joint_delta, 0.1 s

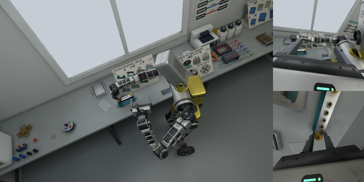R joints 57 20 -41 60 -136 101 157, 568 -218 101, 0 0 -100, -70 71 0, 33. L joints 71 38 -15 109 -56 82 -11, 345 98 559, -5 -97 -25, -100 5 3, 110. Torso joints 457. Base. Camera 307 735 1629, 4 -55 -83, -98 15 -15

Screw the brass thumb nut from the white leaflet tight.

R500500500500500500499498 B500500500
